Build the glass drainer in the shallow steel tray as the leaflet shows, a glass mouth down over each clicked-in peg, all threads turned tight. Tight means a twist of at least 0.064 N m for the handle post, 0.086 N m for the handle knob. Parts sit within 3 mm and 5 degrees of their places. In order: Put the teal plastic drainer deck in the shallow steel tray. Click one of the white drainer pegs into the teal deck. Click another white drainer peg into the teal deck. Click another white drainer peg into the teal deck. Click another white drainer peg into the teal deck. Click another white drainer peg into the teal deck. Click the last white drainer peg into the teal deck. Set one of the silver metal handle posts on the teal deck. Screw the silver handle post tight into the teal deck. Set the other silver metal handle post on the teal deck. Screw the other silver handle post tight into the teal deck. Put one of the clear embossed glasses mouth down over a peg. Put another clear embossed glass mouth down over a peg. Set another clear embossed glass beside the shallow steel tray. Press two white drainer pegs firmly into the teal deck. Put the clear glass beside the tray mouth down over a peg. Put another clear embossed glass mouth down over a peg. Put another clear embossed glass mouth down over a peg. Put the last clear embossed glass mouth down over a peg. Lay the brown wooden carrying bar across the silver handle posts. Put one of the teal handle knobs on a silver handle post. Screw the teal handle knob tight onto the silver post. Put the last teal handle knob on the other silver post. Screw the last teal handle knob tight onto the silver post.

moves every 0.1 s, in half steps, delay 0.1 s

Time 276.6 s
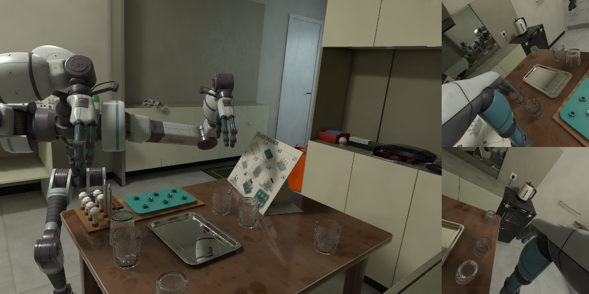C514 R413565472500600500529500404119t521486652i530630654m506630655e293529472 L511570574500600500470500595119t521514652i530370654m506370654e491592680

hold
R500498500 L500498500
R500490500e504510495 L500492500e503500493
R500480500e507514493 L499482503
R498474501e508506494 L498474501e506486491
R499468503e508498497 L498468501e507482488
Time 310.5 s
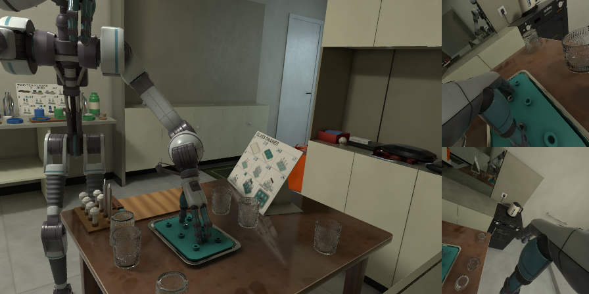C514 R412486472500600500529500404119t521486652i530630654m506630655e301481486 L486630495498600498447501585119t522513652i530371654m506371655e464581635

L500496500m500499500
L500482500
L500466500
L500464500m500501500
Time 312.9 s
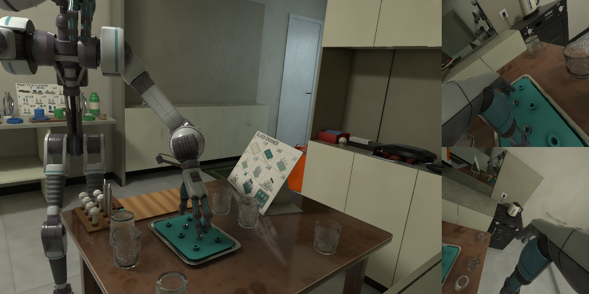C514 R412486472500600500529500404119t521486652i530630654m506630655e301481486 L486622495498600498447501585119t522513652i533370654m509370655e466579635

hold
L497478499t500497501i500503501m500503500
L488454501500502500500t500494501i500507501m500507500
L467444501500508500500t500491501i500510501m500510500
L443450502500512500500t500490500i501510500m500511500
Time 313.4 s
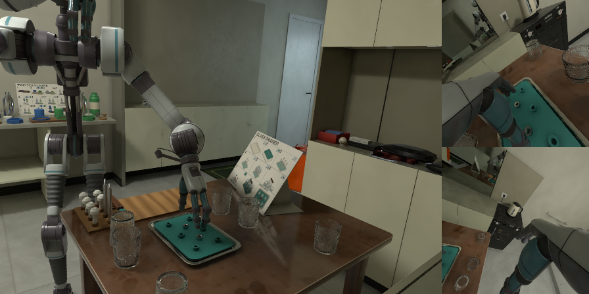C514 R413486472500600500529500404119t521486652i530630654m506630655e301480486 L483615495498600498449501586110t522507653i533378655m509377655e468578635

L423448504500516500500t499490500i501510500m500511500
L413442503503518501500t499489500i500510500m500511500
L411438500503518501500t500489500i500510500m500511500
L412434494501520502500t500489500i500511500m500511500
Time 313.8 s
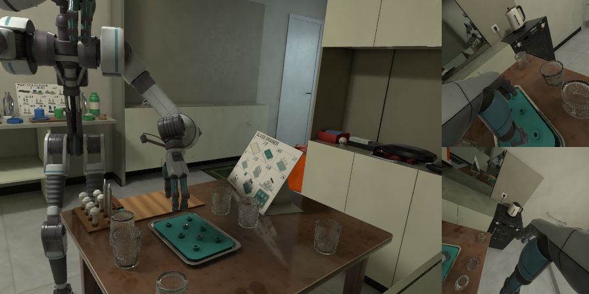C514 R412486472500600500529500404119t521486652i530630654m506630655e301481486 L465602497499600498460501592083t521494653i534391655m509391655e469577634

L415432485501524502500t500489500i500511500m500511500
L419428477501524502500t500489500i500511500m500511500
L421424476501524502500t500490500i500511500m500511500
L418426483501524502500t500491500i500505500m500505500
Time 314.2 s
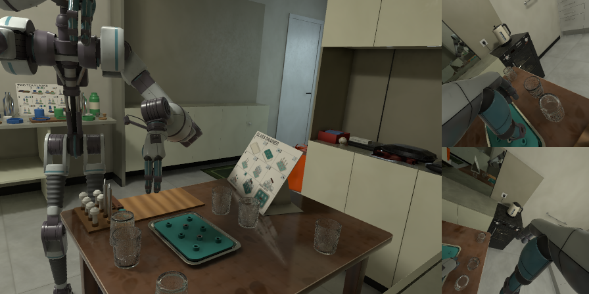C514 R412486472500600500529500404119t521486652i530630654m506630655e301481486 L447587494499600499476501597056t521481653i534404655m509405655e470575624

L415432495501522502500t500492500i500505500m500505500
L411436507503520501500t500498500i500504500m500504500
L407440517502518499500t500497500
L406444522500516500500t500497499i500503499m500502499
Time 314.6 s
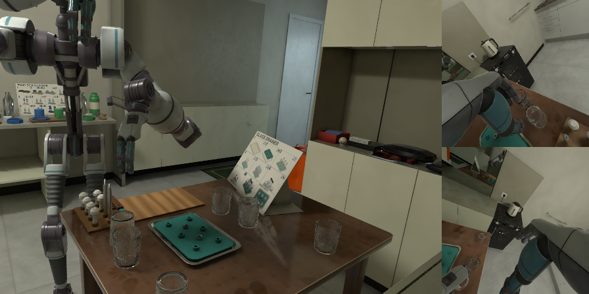C514 R412486472500600500529500404119t521486652i530630654m506630655e301481486 L429573495500600499491501600044t521475653i534410655m509410655e469574614

L404454526501516502500t500499500i500501500m501500500
L405466528501516502500
L413506525501514502500t500501500
L430550521503510501500
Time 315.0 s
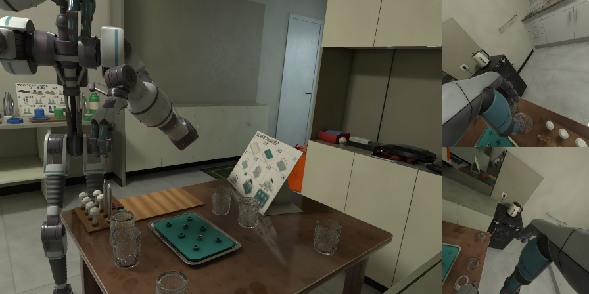C514 R412486472500600500529500404119t521486652i530630654m506630655e301480486 L409568501500600499502501600043t521474653i534411655m509410654e465576608

L458586514503506501500
L486602507
L499612503
L503612501
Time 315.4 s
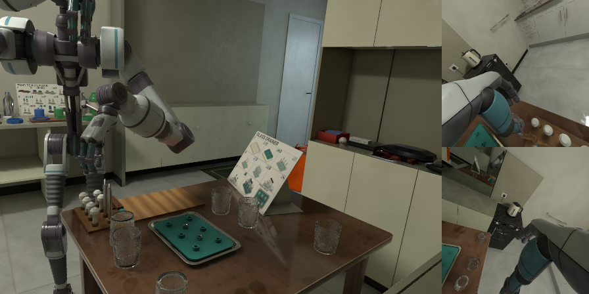C514 R412486472500600500529500404119t521486652i530630654m506630655e301481486 L403588503500600501505499600042t521474653i534411655m510410654e461582618

L503604501
L501592502
L501568502
L501546502
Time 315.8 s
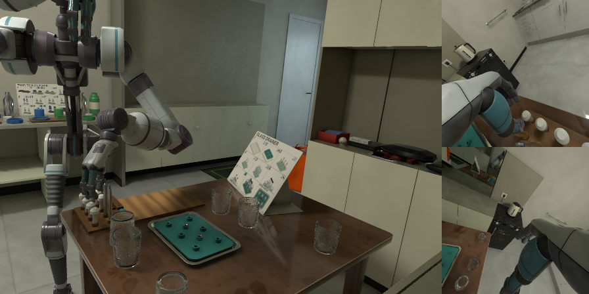C514 R412486472500600500529500404119t521486652i530630654m506630655e301481486 L403607503500600501505499600042t521474653i534411655m510410654e458586627

L501524502
hold
hold
hold
L498514494500498500500
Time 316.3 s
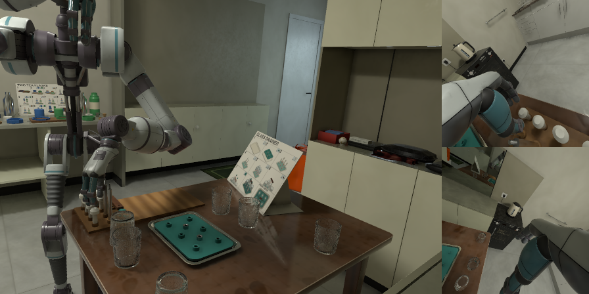C514 R412486472500600500529500404119t521486652i530630654m506630655e301481486 L403610503500600500505500600042t521474653i534411655m510410654e457587628

L495528489500496500500
L494534492500496500500
L499532496
L501530497
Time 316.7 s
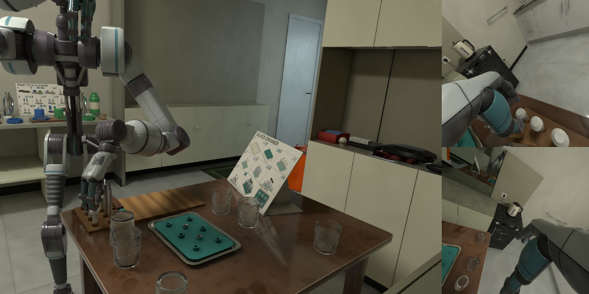C514 R412486472500600500529500404119t521486652i530630654m506630655e301481486 L403616502500600500503500600042t521474653i534411655m510410654e454589629

L500524500
L500514500
hold
hold
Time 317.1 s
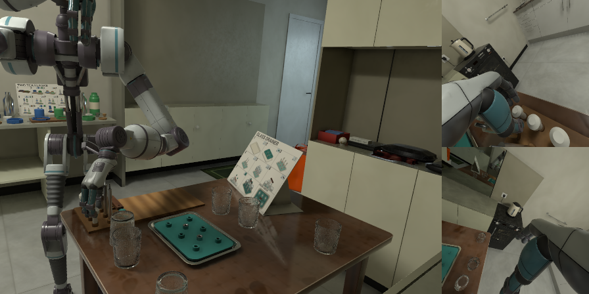C514 R412486472500600500529500404119t521486652i530630654m506630655e301481486 L403620501500600500503500600042t521474653i534411655m510410654e454589630

Lt500499501i500503500m500502500
Lt500495501i500506500m500505500
Lt500492500i500509500m500509500
Lt500490500i500511500m500510500
Lt500489500i500511500m500511500
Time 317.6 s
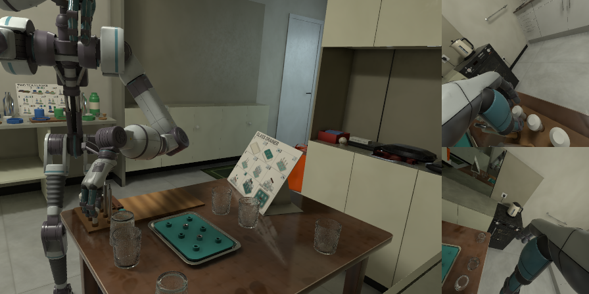C514 R412486472500600500529500404119t521486652i530630654m506630655e301481486 L403620501500600500503500600030t521468654i534418655m510417655e454589630

Lt500489500i500507500m500510500
Lt501495498i499503498m499501499
Lt502488495i498506497m499502497
Lt502483494i498508497m499504496
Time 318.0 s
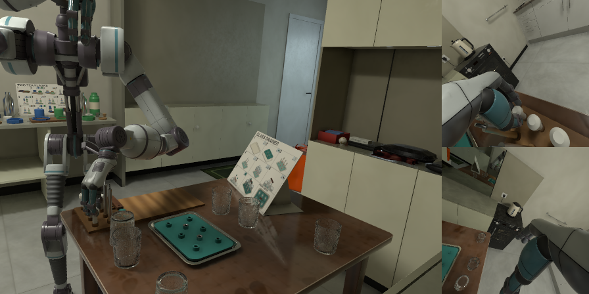C514 R412486472500600500529500404119t521486652i530630654m506630655e301481486 L403620501500600500503500600022t521465654i534423655m509423655e454589630

Lt502487496i499508498m500504498
Lt501486496i499510497m500506498
hold
hold
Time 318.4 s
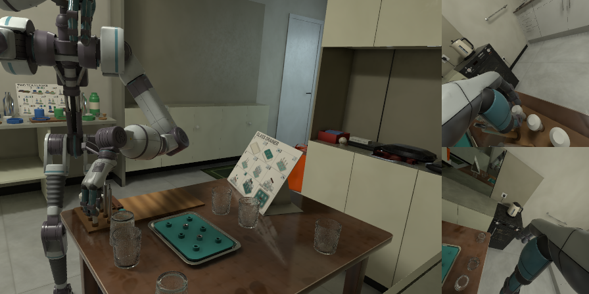C514 R412486472500600500529500404119t521486652i530630654m506630655e301481486 L403620501500600500503500600020t521463653i534422655m509423654e454589630

L500476500
L500448500
L501422497t502485496i498510497m499506498
L502406496500500500500
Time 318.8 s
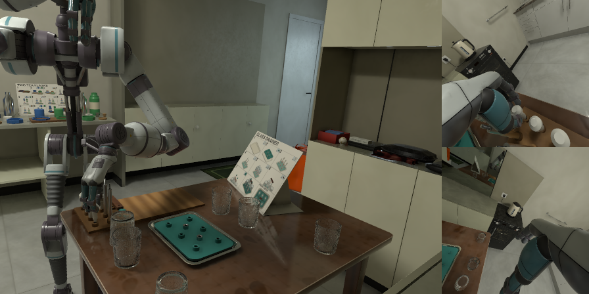C514 R412486472500600500529500404119t521486652i530630654m506630655e301481486 L403613502500600500503500600020t521464653i534423655m509423654e455588627

L514400488t502484496i498511497m500507498e527474455
L530404477t502481495i498512496m500507497
L555422463500498500500t502479494i498513496m500508497
L571446452
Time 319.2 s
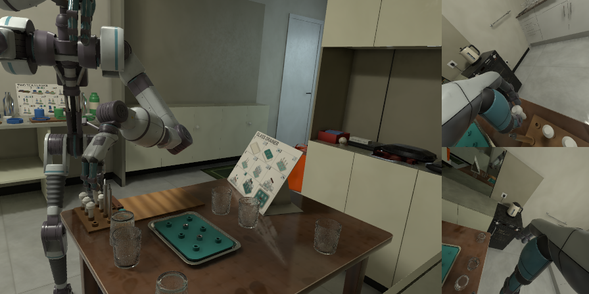C514 R412486472500600500529500404119t521486652i530630654m506630655e301480486 L407592498500600499503501600020t521464653i534423655m509423654e461582617

L582468447501498502500t502485496i498510497m500505498
L591484448501496502500t502484496m500506498
L597502461500496500500t502481495i498512497m499507498
L600514480t502479494i498513496m499508497
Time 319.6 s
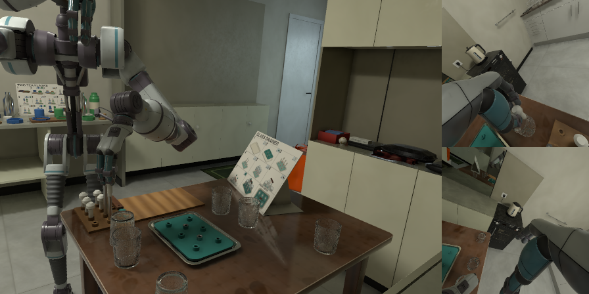C514 R412486472500600500529500404119t521486652i530630654m506630655e301480486 L425587487500600500500500600020t521464653i534423655m509423654e467576612

L597528504497496499500
L593540527
L581550544
L573552554499498498500
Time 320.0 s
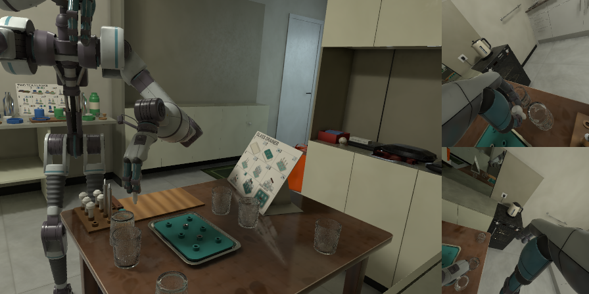C514 R412486472500600500529500404119t521486652i530630654m506630655e301481486 L446594489500600500498500600020t521463653i534423655m509423654e473572624

L566556562499496498500
L563556561t502482495i498511496m500507497
L556552554t502486497i498510497m500505498
L546548544502498499500
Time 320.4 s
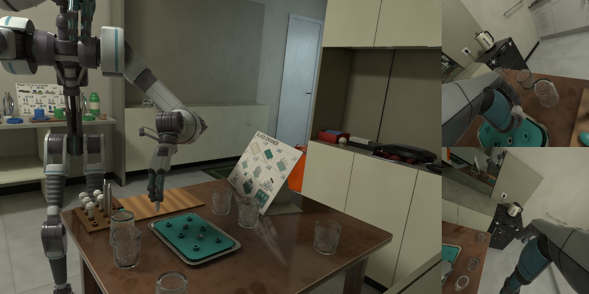C514 R412486472500600500529500404119t521486652i530630654m506630655e301481486 L460606501500600499497501600020t521463653i534423655m509423654e476569642

L527546525
L512540511t502485496
L502524503
L500508500
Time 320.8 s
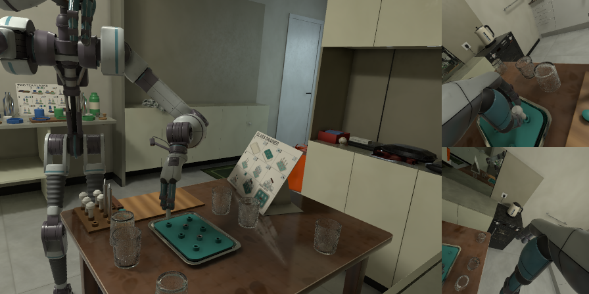C514 R412486472500600500529500404119t521486652i530630654m506630655e301481486 L465615506500600500496500600020t521464653i534423655m509423654e476569646

hold
hold
hold
L502502499497500502500
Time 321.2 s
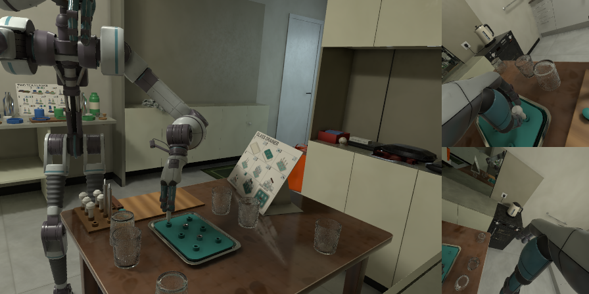C514 R412486472500600500529500404119t521486652i530630654m506630655e301481486 L465615506500600500496500600020t521464653i534423655m509423654e476569646

L503504498495500503500
L504508499
L503510501
L500510500
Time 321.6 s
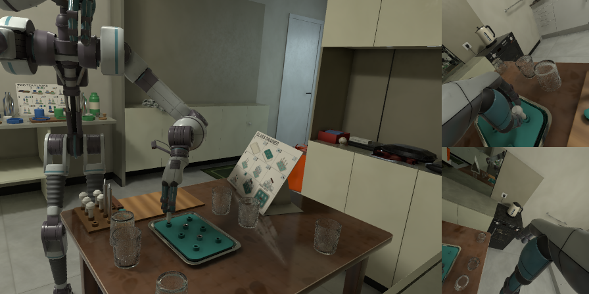C514 R412486472500600500529500404119t521486652i530630654m506630655e301481486 L466616505499600498496502600020t521464653i534423655m509423654e475569647

hold
hold
L500502500
L500506500
L500510500
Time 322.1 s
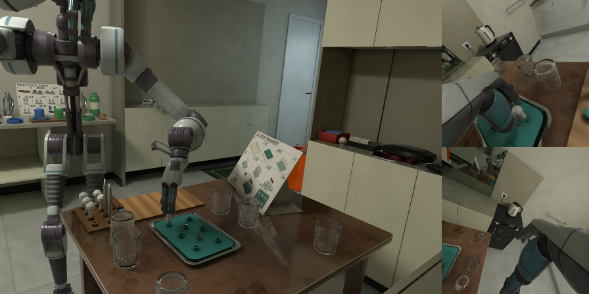C514 R412486472500600500529500404119t521486652i530630654m506630655e301480486 L466617505499600498496502600020t521464653i534423655m509423654e475570647

L500512500t503483495i498511496
L500514500t503481495i498512496m500506498
L500516500t503479494i497513496m500507497
L501516502
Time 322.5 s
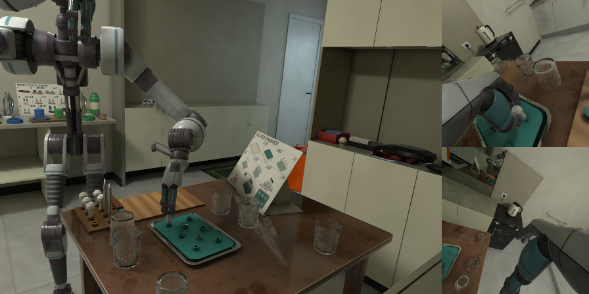C514 R412486473500600500529500404119t521486652i530630654m506630655e301481486 L466618505499600498496502600020t521464653i534423655m509423654e474570647

L499520503
L498522501
hold
hold
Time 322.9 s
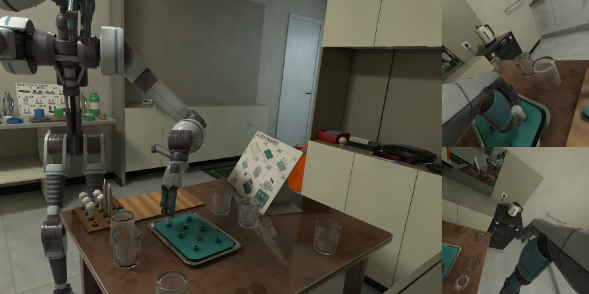C514 R412486473500600500529500404119t521486652i530630654m506630655e301481486 L465620505499600498496502600020t521464653i533423655m509424654e474571647

hold
L502502499
hold
hold
hold
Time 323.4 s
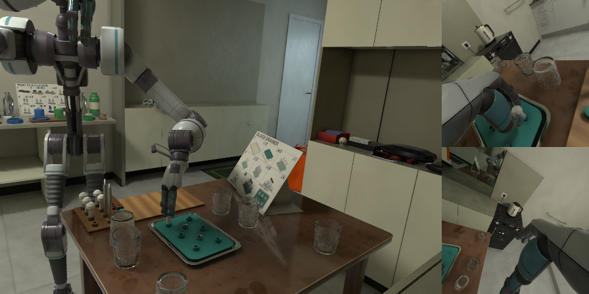C514 R412486472500600500529500404119t521486652i530630654m506630655e301481486 L465619505499600498496502600020t521464653i533423655m509424654e474570647

L500500500
hold
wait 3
L500504500t502488497i499508498m500504499
L500510500t500499500i500501500m500501500
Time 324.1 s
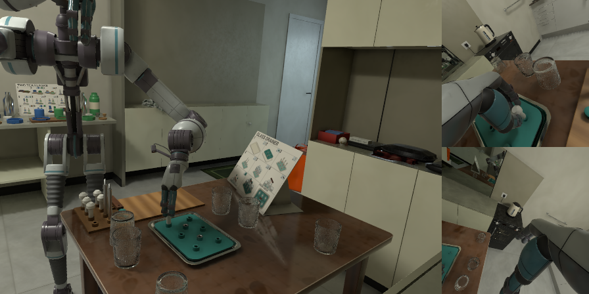C514 R412486472500600500529500404119t521486652i530630654m506630655e301480486 L465619505499600498496502600020t521464653i533423655m509423654e474570647

L501514502t500501500i500499500m500499500
hold
Lt500501500i499499500m500499500
Lm500499500
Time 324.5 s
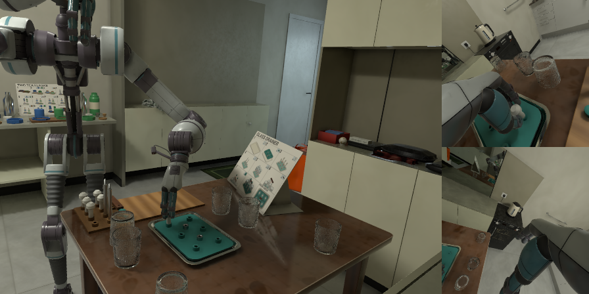C514 R412486472500600500529500404119t521486652i530630654m506630655e301481486 L466621505499600498496502600024t521466653i533421655m509422654e474571647

Lt500504500i500496500m500495500
Lt500508500i500489499m500491500
Lt501510499i500486498m500489500
Lt501505500i500492499
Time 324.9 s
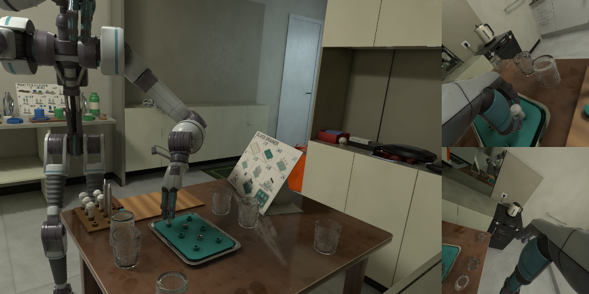C514 R412486472500600500529500404119t521486652i530630654m506630655e301480486 L466621505499600498496502600040t521473653i533412654m509413654e474571647

hold
Li500501500
L497490499i500501500
L496470501
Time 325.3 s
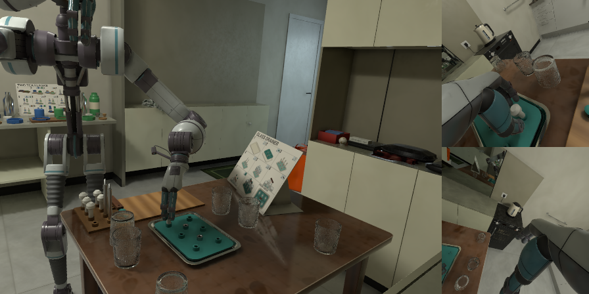C514 R412486472500600500529500404119t521486652i530630654m506630655e301481486 L465620505499600498496502600045t522475653i533409654m509410654e474571647

L488456501t500499500i501502500m500501500
L471456503500502500500t500496499i501500500
L449458503t500499500
L427460503502502499500t500498500
